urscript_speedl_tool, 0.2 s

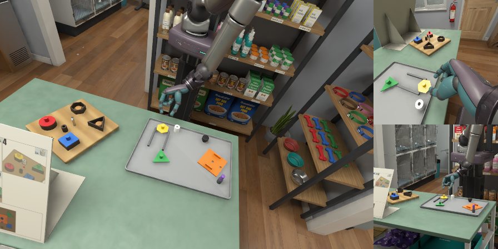R 32 562 586, -10 76 -64, -99 -1 15, 16, tips 15 25 124, 15 69 126, 6 44 74, -10 40 66, -22 39 59. Base. Camera 633, 15 72 68, 98 -21 0

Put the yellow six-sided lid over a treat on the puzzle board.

speedl(in_tool([0.021, 0.006, 0.075, 0.00, 0.00, 0.00]), a=5)
rq_move(211)
set_thumb([0.000, 0.000, 0.000])
set_index([0.000, 0.000, 0.000])
set_middle([0.000, 0.000, 0.000])
set_ring([0.000, 0.000, 0.000])
set_little([0.000, 0.000, 0.000])
set_base([0.000, 0.000, 0.00])
